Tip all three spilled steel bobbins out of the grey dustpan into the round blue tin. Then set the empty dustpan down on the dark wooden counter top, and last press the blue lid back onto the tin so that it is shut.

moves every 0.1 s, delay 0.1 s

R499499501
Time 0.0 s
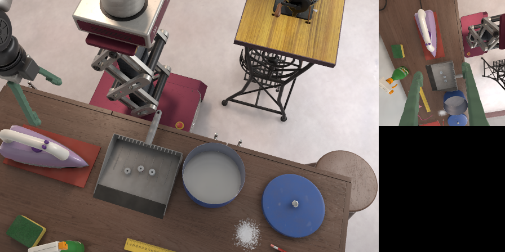C567 R414671337499600500528500596096e430578417

R502503501499498501500
R506508501498493503500
R512512503498489505500
R516515504497486506500
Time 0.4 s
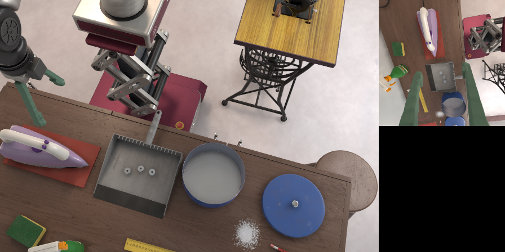C567 R418674338495600497519503598096e432577419

R518518504496484507500
R519519504496484507500
R519517503496484507500
R519518503496484507500
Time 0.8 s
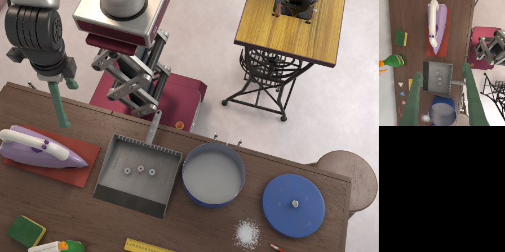C567 R425681339487599491498509600096e435575422

R518518504496484507500
R518518504496484507500
R518518504496484507500
R519518504496484507500
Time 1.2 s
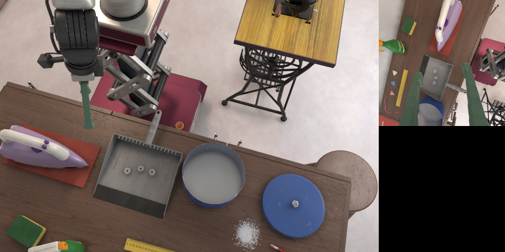C567 R434689340480596481473513595096e439574424

R519518503496484507500
R518518503496484506500
R518517504497485506500
R519517504496485507500
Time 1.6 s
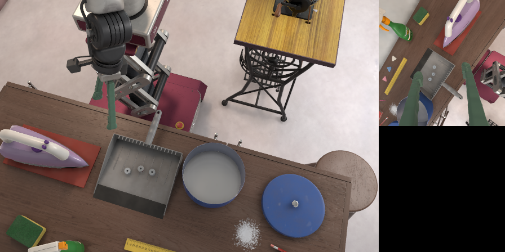C567 R444698342475592468447514583096e446575424

R519518503496484507500
R519518503496484507500
R518517503496484507500
R519517503496484508500
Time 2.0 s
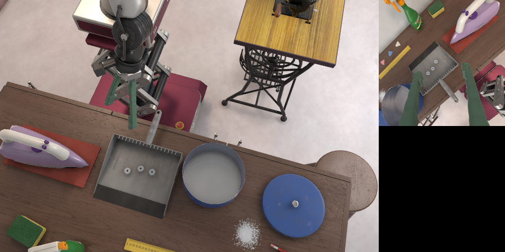C567 R452705343475587459429512570096e453576422

R518519503496484508500e535514485
R518521503496484507500e531516482
R517524503496483507500e530519477
R518528503495483507474e530524471
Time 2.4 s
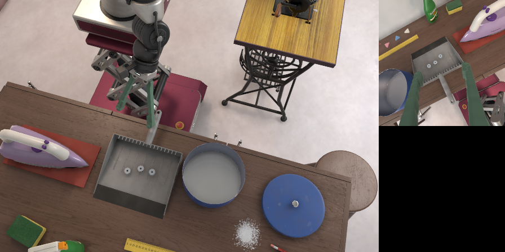C567 R462715345476581447412505547096e465581416

R518536503496485506500
R516544503497487505500
R510543502498491503500
R503536501
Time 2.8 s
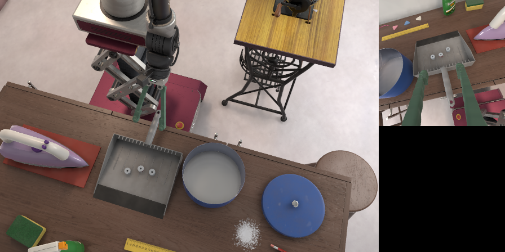C567 R469730345480577440405500531070e472590404

R499522501
R498509501
R498501500499499500500
R497499500
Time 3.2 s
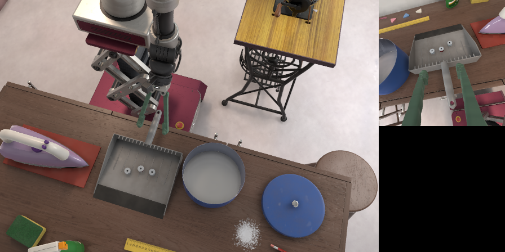C567 R470738346481577439404500529070e476600395

R497499500500500500500
hold
R497500500500500500480
R495505502501500499500
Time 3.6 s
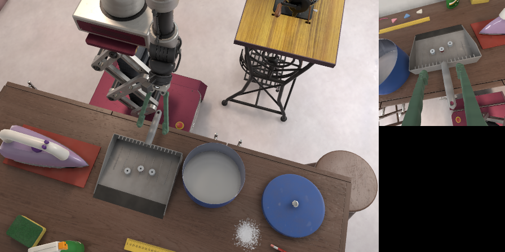C567 R470738346482576438404500528070e476600395

R493513504503500499500
R492523500
R493531494499500500500
R495531490
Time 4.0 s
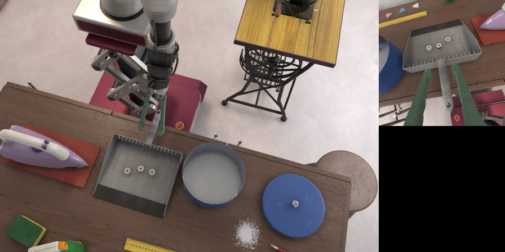C567 R468745346482578440404500529050e475604390

R495526490498500500500
R494518491
R495511491
R496506493
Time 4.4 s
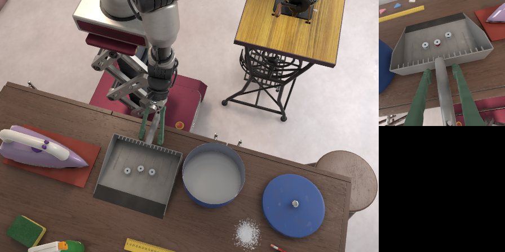C567 R467756341482577438404500529050e477618379

hold
hold
R498500500500500500460
R498500500500500500460
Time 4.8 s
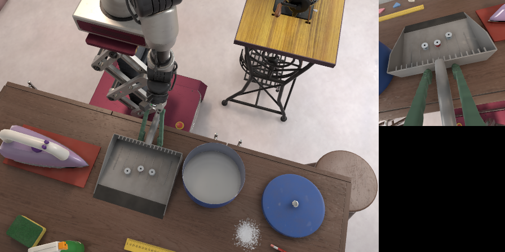C567 R467756340482577438404500529050e476618379

R498499501500500500460
R497499501500500500469
hold
hold
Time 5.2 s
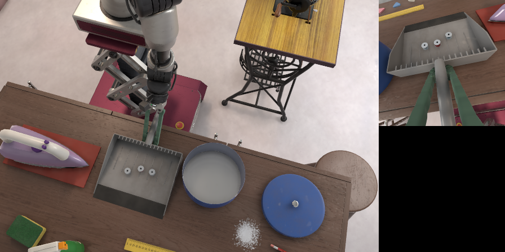C567 R467756340482577438404500528018e476618379

hold
hold
hold
R496499500
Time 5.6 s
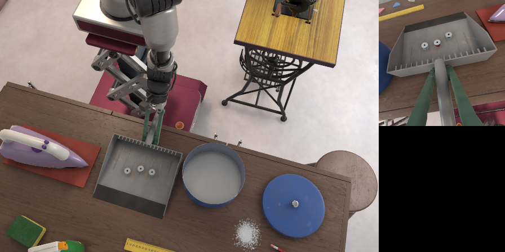C567 R466756340482577438404500528018e476618379

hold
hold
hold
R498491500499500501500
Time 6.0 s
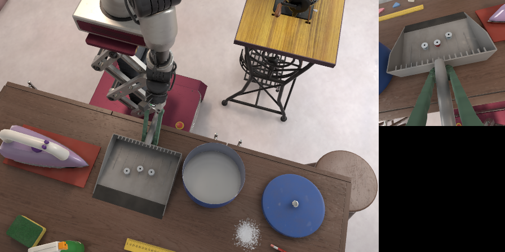C567 R466756340482577438404500528018e476618379

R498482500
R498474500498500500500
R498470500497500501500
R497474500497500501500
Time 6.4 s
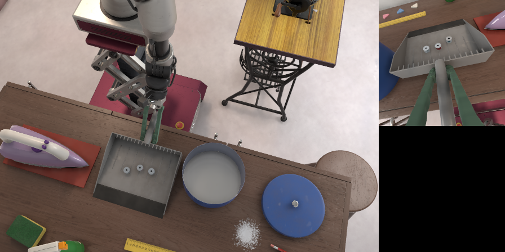C567 R466748340481576438404500529020e475612383

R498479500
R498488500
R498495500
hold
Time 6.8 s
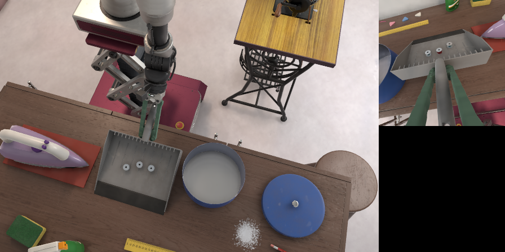C567 R466741340481575436404500528020e474604389

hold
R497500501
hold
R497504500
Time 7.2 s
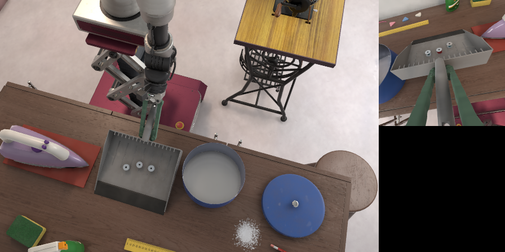C567 R466741340481574436404500528018e474604389

R498510500
R498515500501500500500
R498518501
R497519501502500499500
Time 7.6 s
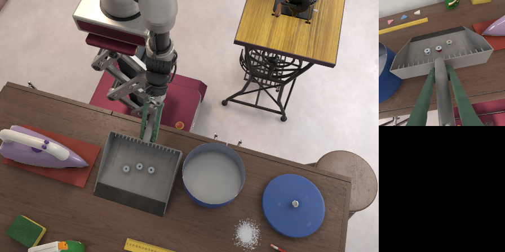C567 R466746340481574436404500528018e475608386

R497519501503500499500
R498518500
R498516500502500499500
R497512501502500499540
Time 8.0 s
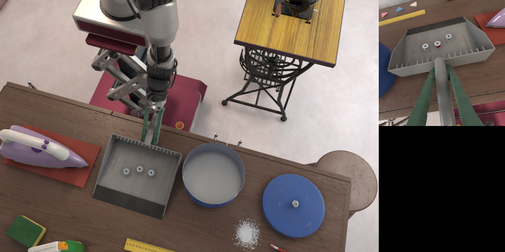C567 R466754340481576437404500528018e476616381

R497506501502500499540
R498501500501500500539
hold
hold
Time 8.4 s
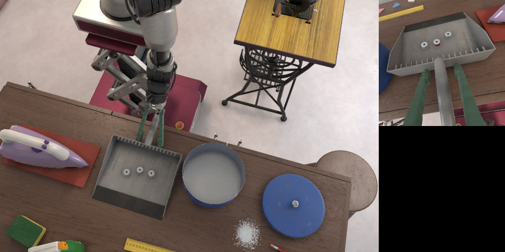C567 R466756340481576438404500528060e476618379

hold
hold
hold
R498497502
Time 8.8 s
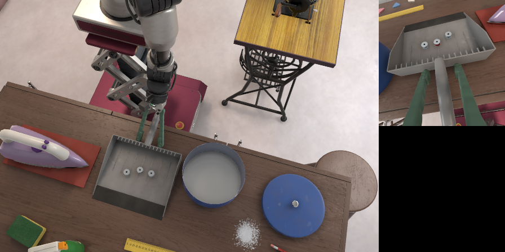C567 R466756340481577438404500528060e476618379

R499492505
R500489507
R500489507
R499491505
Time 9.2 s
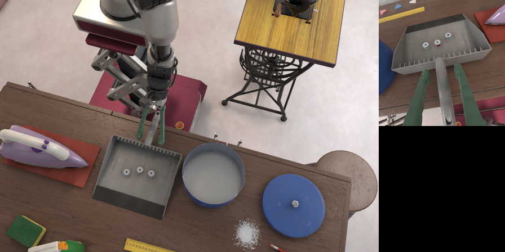C567 R467753342482577438404500528060e476615381

hold
hold
hold
hold
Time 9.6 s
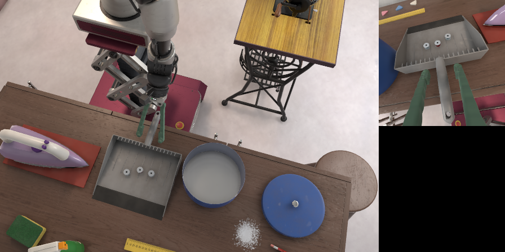C567 R467751343481577439404500528060e476613383

hold
R496506497500500500490
R495513493
R495514491
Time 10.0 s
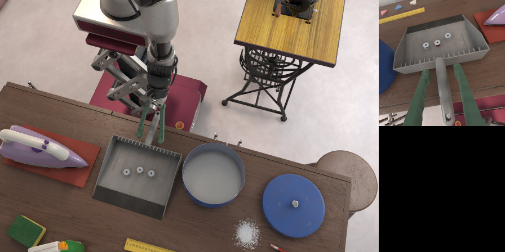C567 R467753342481577439404500528052e476614382

R495510491
R496505495
hold
hold
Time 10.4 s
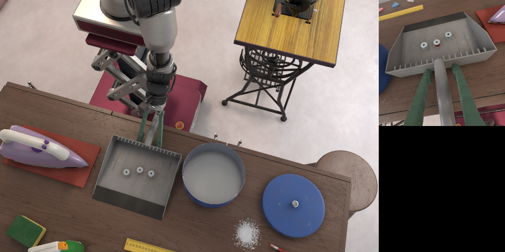C567 R466757339481577439404500528050e476619378

R498500500500499500460
R497500500500499500460
R497499500500500500460
R498499500500500500482
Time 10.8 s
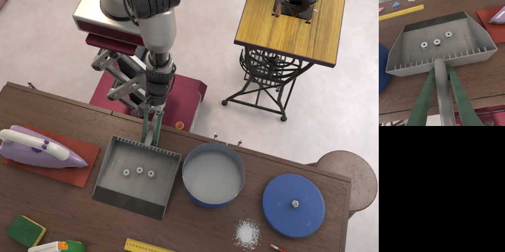C567 R465757339482577439404500528018e475619378

hold
hold
R498491501499500500500
R498482501
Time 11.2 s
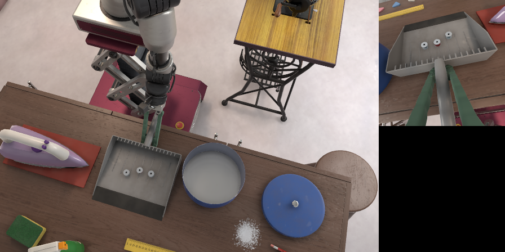C567 R466756339482577439404500528018e475618379

R497474500498500500500
R497471500497500501500
R498473500497500501500
R498478499497500501500
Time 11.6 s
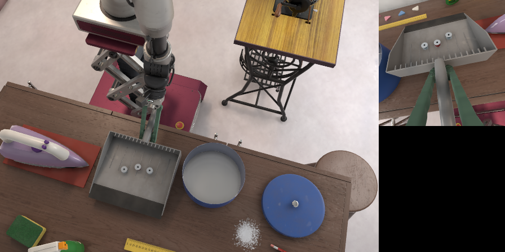C567 R466746339482576437404500528018e473610384

R497488499
R498496500
hold
hold
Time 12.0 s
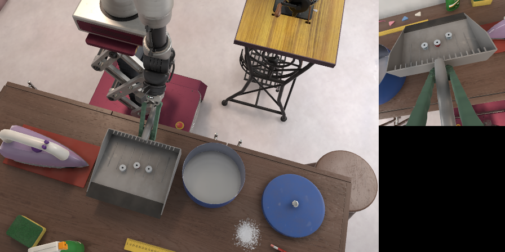C567 R466742339481575436404500528018e473605388

R497489500498500500500
R498479501
R503469503498500501500
R511465505497501501500
